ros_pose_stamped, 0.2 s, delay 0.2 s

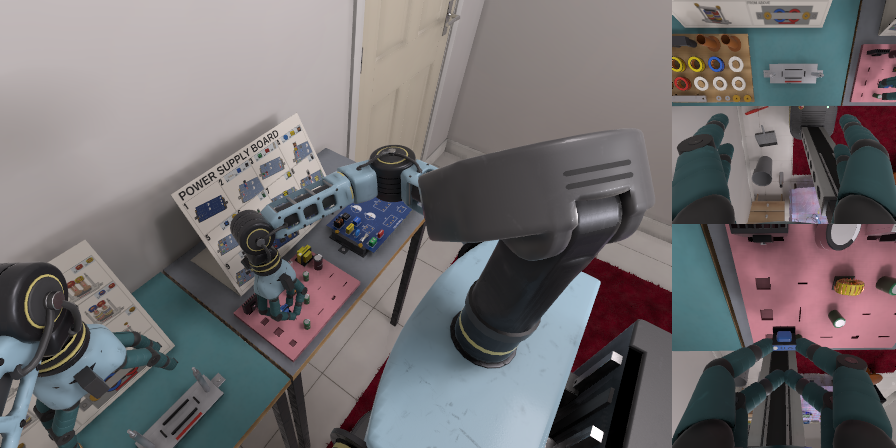R 396 -25 90, -31 0 -95, 1 -100 0, 19, tips 19 -17 131, 19 18 131, -19 6 127, -19 -6 127. L 383 283 319, 0 0 -100, 0 -100 0, 112, tips 19 66 131, 19 -66 131, -19 -66 131, -19 66 131. Base. Camera 70 247 814, 41 -55 -73, -79 -61 2
right_pose: {position: {x: 0.3957, y: -0.0255, z: 0.0902}, orientation: {x: 0.988, y: 0.005, z: -0.156, w: 0.001}}
right_gripper: {position: 0.0194}
right_thumb: {thumb_x: 0.0186, thumb_y: -0.0173, thumb_z: 0.1307}
right_index: {index_x: 0.0186, index_y: 0.0184, index_z: 0.1310}
right_middle: {middle_x: -0.0186, middle_y: 0.0063, middle_z: 0.1269}
right_ring: {ring_x: -0.0186, ring_y: -0.0063, ring_z: 0.1268}
left_pose: {position: {x: 0.3834, y: 0.2830, z: 0.3185}, orientation: {x: 1.000, y: 0.000, z: -0.001, w: 0.002}}
left_gripper: {position: 0.1117}
left_thumb: {thumb_x: 0.0186, thumb_y: 0.0661, thumb_z: 0.1310}
left_index: {index_x: 0.0186, index_y: -0.0661, index_z: 0.1310}
left_middle: {middle_x: -0.0186, middle_y: -0.0661, middle_z: 0.1310}
left_ring: {ring_x: -0.0186, ring_y: 0.0661, ring_z: 0.1310}
base: {forward: 0.0000, left: 0.0000, turn_left: 0.000}

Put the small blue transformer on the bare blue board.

right_pose: {position: {x: 0.3996, y: -0.1312, z: 0.0969}, orientation: {x: 0.988, y: 0.004, z: -0.156, w: 0.005}}
right_gripper: {position: 0.0048}
right_thumb: {thumb_x: 0.0186, thumb_y: -0.0066, thumb_z: 0.1269}
right_index: {index_x: 0.0186, index_y: 0.0019, index_z: 0.1245}
right_middle: {middle_x: -0.0186, middle_y: 0.0027, middle_z: 0.1249}
right_ring: {ring_x: -0.0186, ring_y: -0.0025, ring_z: 0.1247}
left_pose: {position: {x: 0.3834, y: 0.2822, z: 0.3188}, orientation: {x: 1.000, y: 0.000, z: -0.001, w: 0.001}}
base: {forward: 0.0001, left: -0.0001, turn_left: 0.000}
